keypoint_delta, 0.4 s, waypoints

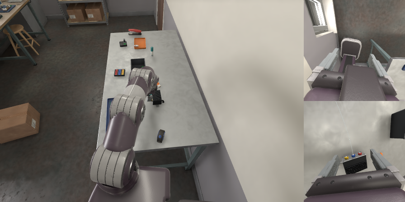R -24 817 697, -11 94 33, -10 -34 93, 94. L -471 700 -34, 0 100 0, 7 0 100, 94. Camera 1714, 0 79 61, 100 0 0

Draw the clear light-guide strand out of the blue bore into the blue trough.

R499530503493485537501513463 L500500500500500500500500500
